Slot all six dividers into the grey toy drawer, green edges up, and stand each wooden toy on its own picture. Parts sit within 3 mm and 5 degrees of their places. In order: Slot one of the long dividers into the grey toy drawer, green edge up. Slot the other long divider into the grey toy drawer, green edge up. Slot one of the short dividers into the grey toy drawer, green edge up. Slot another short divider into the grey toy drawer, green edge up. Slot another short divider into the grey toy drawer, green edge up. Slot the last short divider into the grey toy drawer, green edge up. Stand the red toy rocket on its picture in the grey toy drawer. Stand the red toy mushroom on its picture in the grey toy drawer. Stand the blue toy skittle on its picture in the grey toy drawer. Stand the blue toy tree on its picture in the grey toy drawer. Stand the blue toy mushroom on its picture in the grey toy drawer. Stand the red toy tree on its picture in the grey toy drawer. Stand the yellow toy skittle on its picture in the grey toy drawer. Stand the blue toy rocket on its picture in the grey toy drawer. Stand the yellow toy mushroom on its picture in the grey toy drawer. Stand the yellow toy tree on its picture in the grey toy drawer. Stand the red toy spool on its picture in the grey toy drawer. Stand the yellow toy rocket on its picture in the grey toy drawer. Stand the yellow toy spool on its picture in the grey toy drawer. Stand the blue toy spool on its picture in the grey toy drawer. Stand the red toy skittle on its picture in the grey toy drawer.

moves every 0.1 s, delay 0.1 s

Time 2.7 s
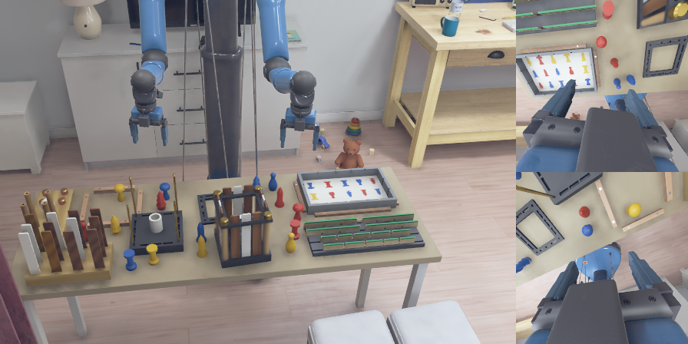C537 R413754633500600500401500513094e407715711 L538745616500600500401500513094e521711690

hold
R499498505
R498496512
R497494524499500500500
R496490536496500500500 L500499501
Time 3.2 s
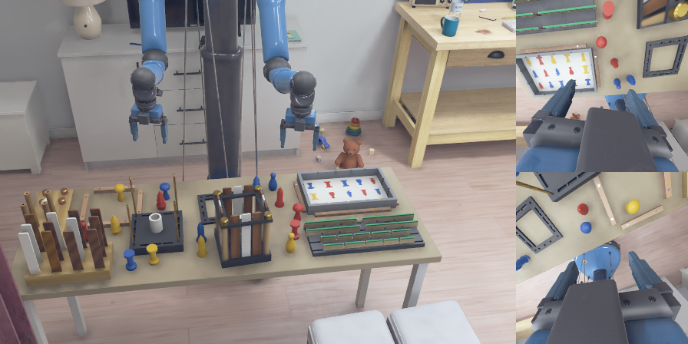C537 R412753637500600500401500513094e407716713 L538745615500600500401500513094e521711690

R495488540495500500500
R495489537494500500500
R496492529495500500500
R497495519
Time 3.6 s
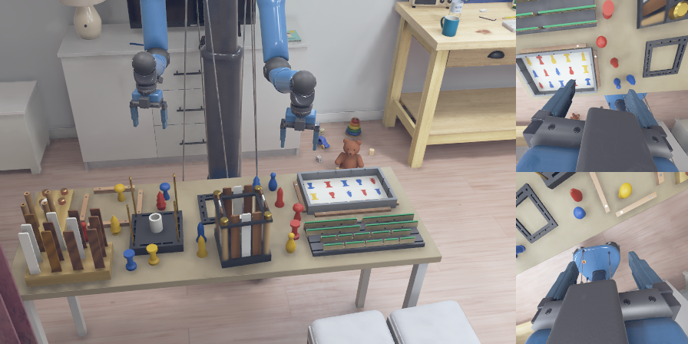C537 R410748653500600491401501513094e406720730 L538745616500600500401500513094e521711690

R498497509499500500500
R499499504
hold
hold
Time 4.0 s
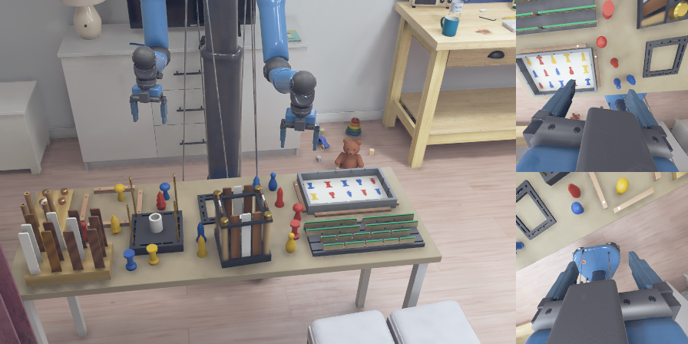C537 R409747657500599490401502513094e406721736 L538745615500600500401500513094e521711690

hold
hold
B503503502
B508507506
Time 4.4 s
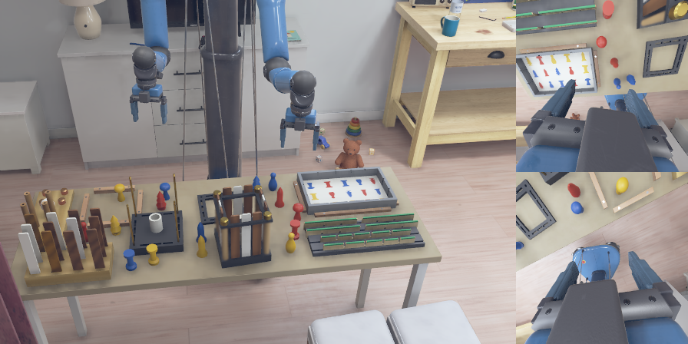C537 R409747657500599490401502513094e406721736 L539744616500600500401500513094e522711689

B514512511
B519517515
B523521518
B526525520
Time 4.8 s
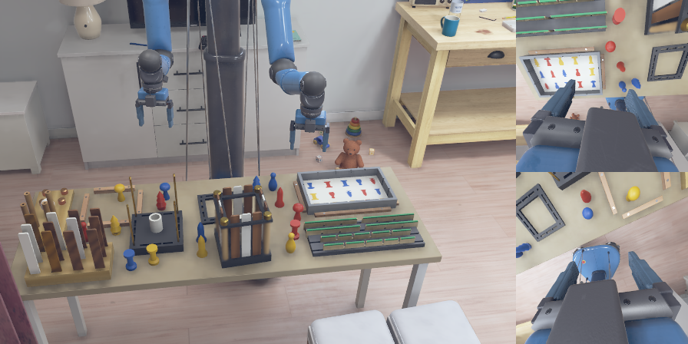C537 R417747648501599490400502509094e410720729 L548744612500600499400500509094e527711686

B529527523
B532529525
B533531527
B534532527
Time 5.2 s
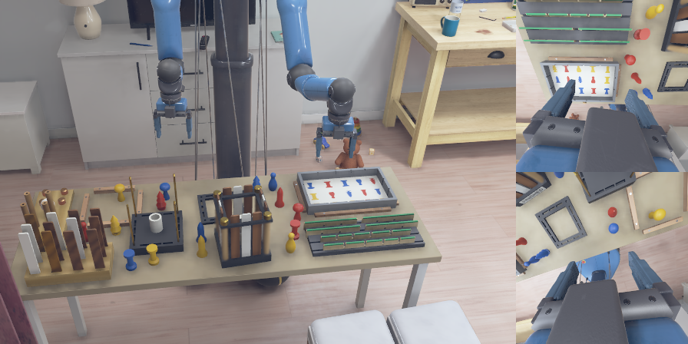C537 R439747628501599490400502501094e426720706 L572744602500600500400500501094e547711674

B534532527
B534531527
B532530526
B530528524
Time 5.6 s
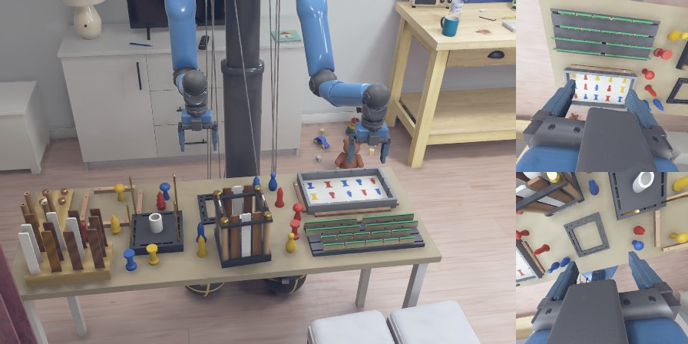C537 R462747610502599490400501493094e443720687 L597745595500600500400500493094e565711665

B527525521
B523521518
B519517515
B514513512
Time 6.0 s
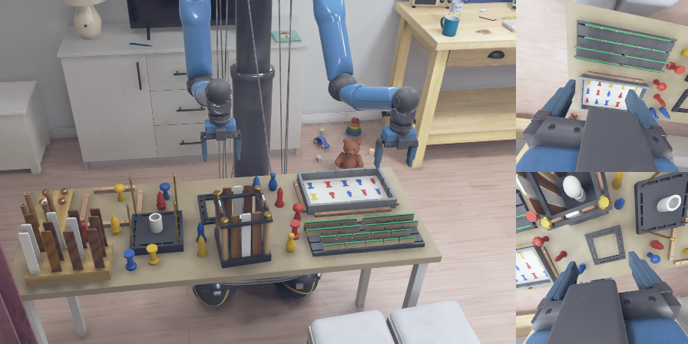C537 R479747598503600490401501487094e455720674 L615745592500600500401500487094e579711659

B510508508
B504504503
hold
hold
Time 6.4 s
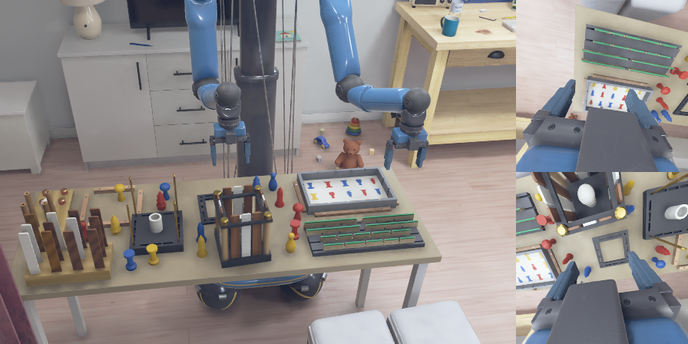C537 R483747596503600490401501486094e458720671 L619745591500600500401500486094e582711658

hold
hold
hold
hold
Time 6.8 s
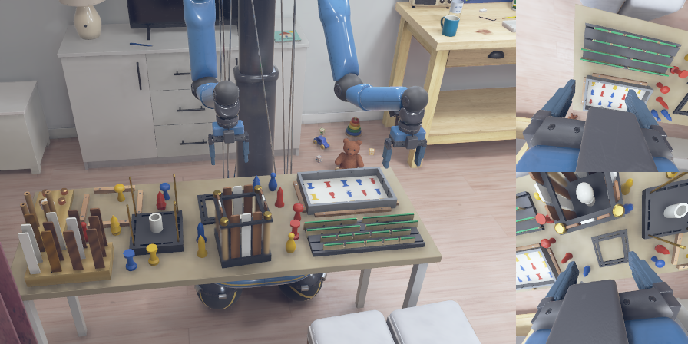C537 R482747596503599490401502486094e458720672 L618745592500600500401500486094e582711658

R500503500e500503500 L500503500e500503500
R499510501e500510500 L499509501e500510500
R499517501e500517500 L499517501e500517500
R500523500e500520501 L500523500e500521501
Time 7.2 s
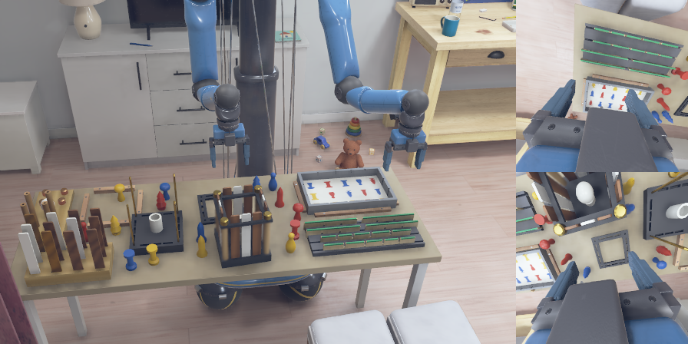C537 R483752596503599490401501486094e458725672 L618749592500600500401500486094e582716658

R500526500e499521502 L500526500e499521501
R501523500e500521501 L500523500e500521501
R500519500e500521499 L500520500e500521500
R500519500e500521499 L500520500e500521500
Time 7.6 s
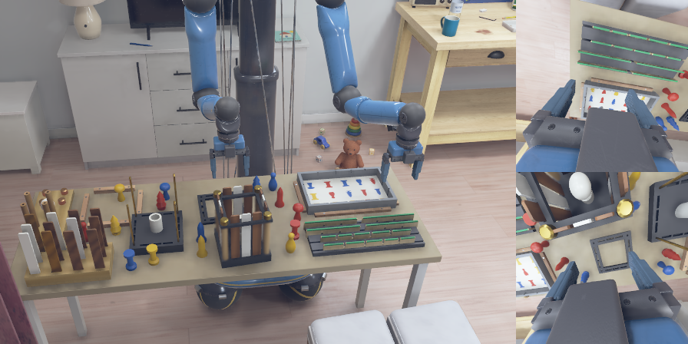C537 R483761596503599490401501486094e458731673 L618759591500600500401500486094e582723659

R500520500e500521500 L500519500e500521500
R500519500e500520499 L500518500e500520499
R500515500e501520498 L500515500e501519499
R500508500e501514498 L500508500e501513499
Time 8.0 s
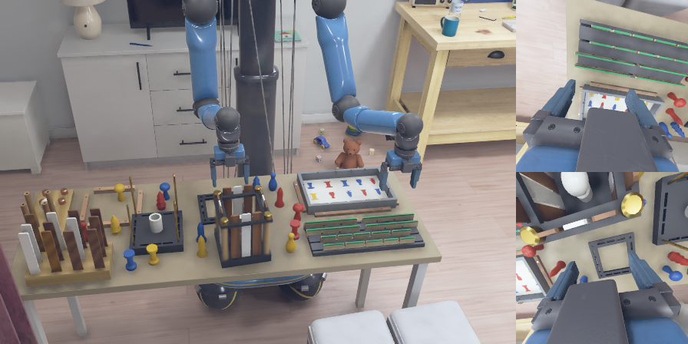C537 R483770596503599490401502486094e458743672 L618768591500600500401500486094e582734658

hold
hold
hold
hold
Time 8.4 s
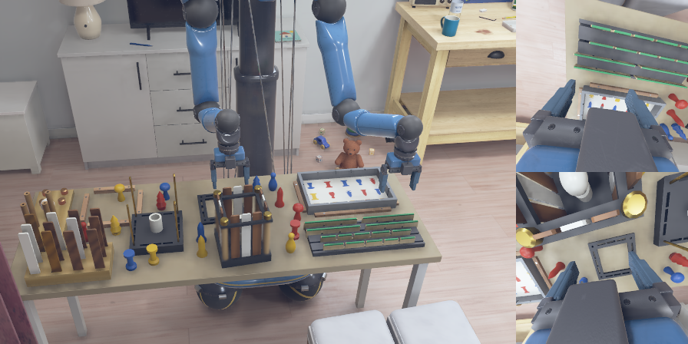C537 R483771596503599490401502486094e458744672 L619768591500600500401500486094e582735658

L499502499500497500460
R500500500 L497504496500494500460
L494507493500489500460
L492509490500485500500
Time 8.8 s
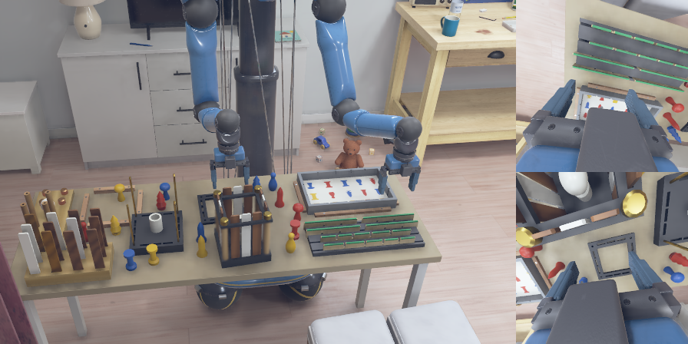C537 R483771596503599490401501486094e458744672 L617770590500600500403500476080e582735657

L491509489500483500460
L491509489500483500460
L491510489500482500467
L491511488500482500500
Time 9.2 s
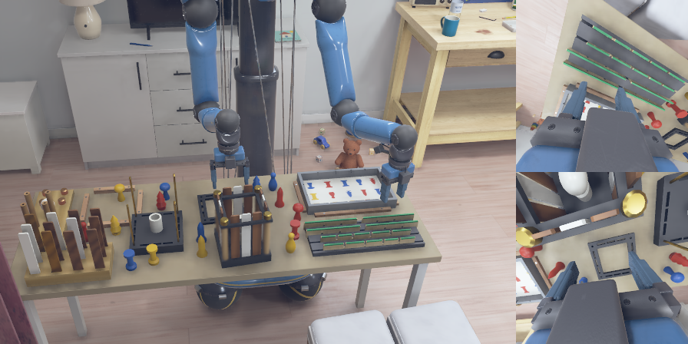C537 R483771596503599490401501486094e458744672 L613774585500600500413500451044e580734655

L491511488500482500500
L491510489499482500500
L491510489499482500500
L491510489500483500500
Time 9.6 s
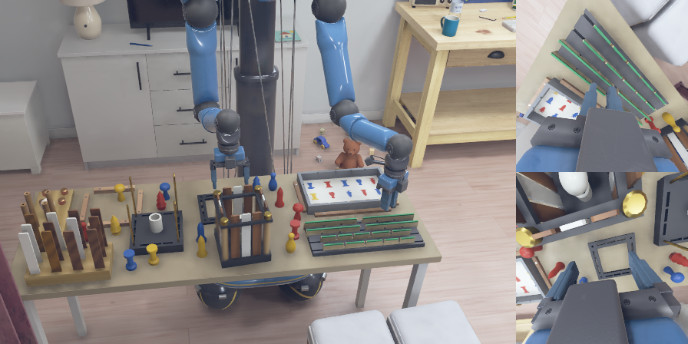C537 R483771596503599490401501486094e458744672 L609779580500600500429500429021e579733653

L491510488500483500500
L491510489500482500500
L491510489499482500500
L491510488499482500500
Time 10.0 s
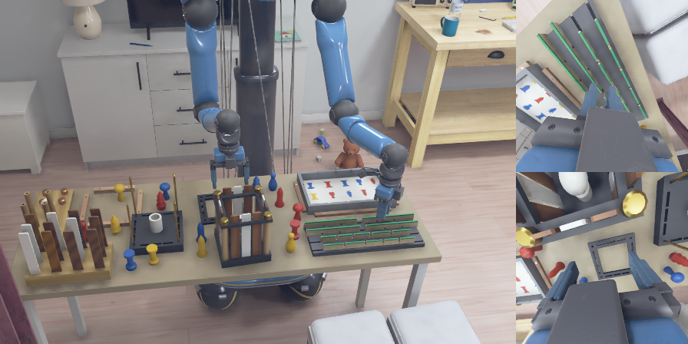C537 R483771596503599490401501486094e458744672 L606783575500600500448501415021e579732650

L491510489500482500500
L491510489500482500500
L491510488500482500500
L491510488500482500500
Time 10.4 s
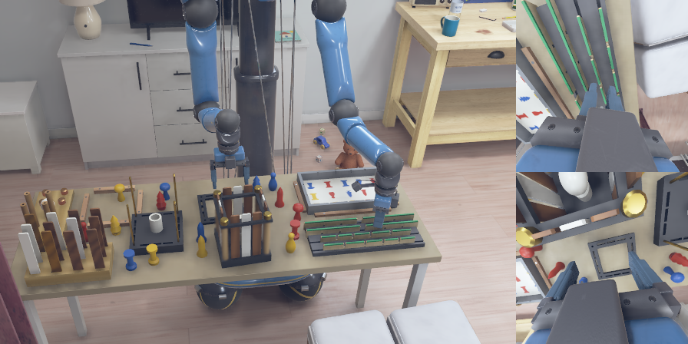C537 R483771596503599490401501486094e458744672 L602789569500600500477501403021e578729645

L491510489499483500500
L492510489499483500500
L492509490500484500500
L493507491500486500500
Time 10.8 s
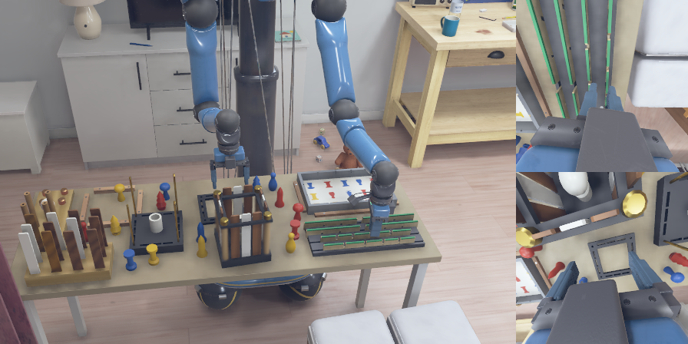C537 R483771596503599490401501486094e458744672 L598793564500600500502500400021e577726641

L495506494500490500500
L497504496499494500500
L498501498499497500500
hold
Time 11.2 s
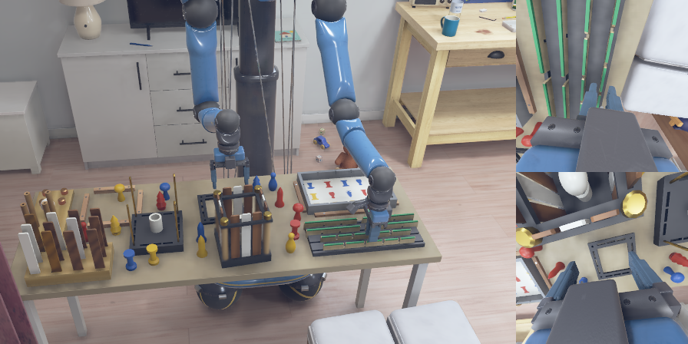C537 R483771596503599490401502486094e458744672 L596795562500600500513500401021e577725639

hold
L500500500500500500500
hold
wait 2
L500505500
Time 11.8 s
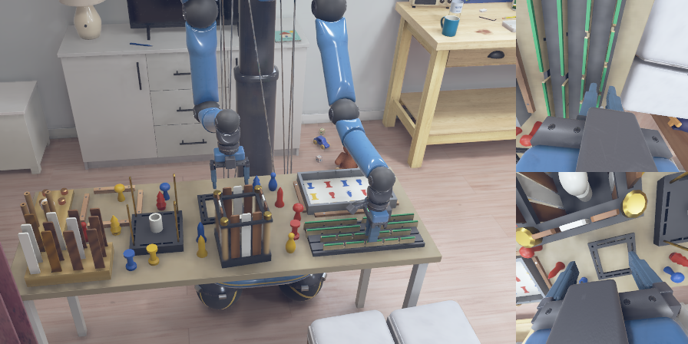C537 R483771596503599490401502486094e458744672 L596795562500600500514500401021e577725639

L500511500
L500516501
L500518500
L500514500
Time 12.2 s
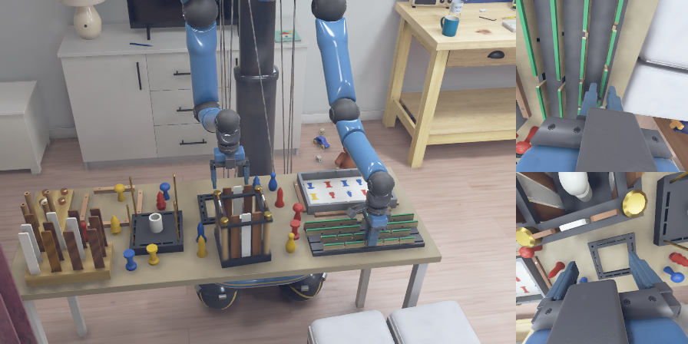C537 R483771596503599490401502486094e458744672 L596801562500600500514500401021e577724638

L500506500
hold
L500500500
hold
hold
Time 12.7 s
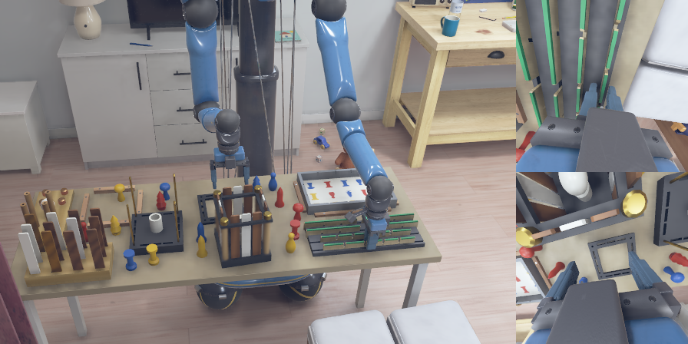C537 R483771596503599490401501486094e458744672 L596803562500600500514500401021e577723637

L500499500500500500479
hold
hold
hold
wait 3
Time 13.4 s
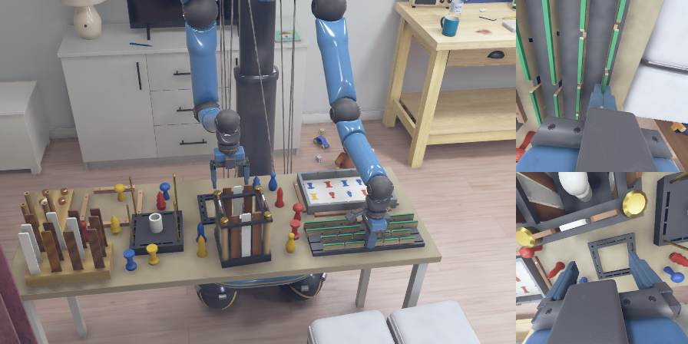C537 R483771596503599490401502486094e458744672 L596803562500600500514500401004e577723637

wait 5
L500497500
L500491500
L500484501
L500473503500500500500
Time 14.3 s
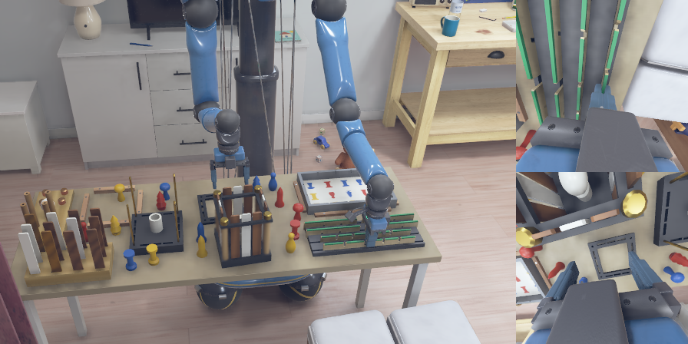C537 R483771596503599490401501486094e458744672 L596801562500600500514500401004e577724638

L499467508
L497475522
L495487537
L494495548
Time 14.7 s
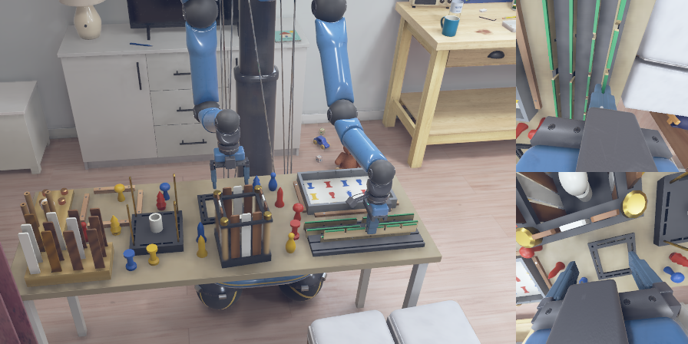C537 R483771596503599490401502486094e458744672 L596790566500600499514499401004e575729644

L494497553
L493498555
L493498554
L493498554
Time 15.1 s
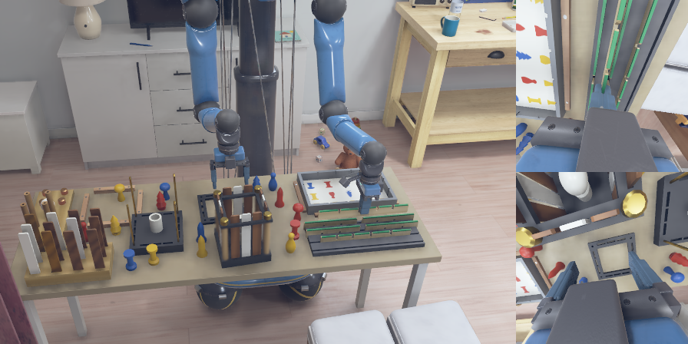C537 R483771596503599490401502486094e458744672 L593788588500600499514499401004e571739665

L493498554
L493498554
L493498551
L495501540
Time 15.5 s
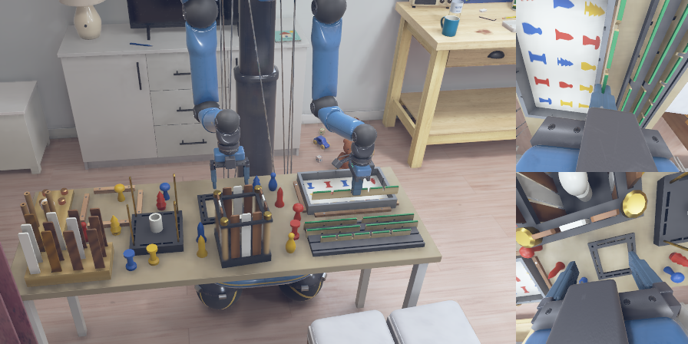C537 R483771596503599490401502486094e458744672 L589786614500600499514499401004e563744691

L497505527
L498509514
L499512505
L500509502
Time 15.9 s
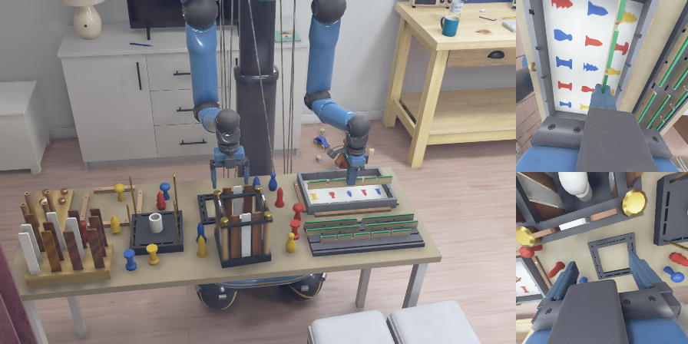C537 R483771596503599490401502486094e458744672 L587788625500600500514500401004e561744699

L500504500
L500501500
hold
hold
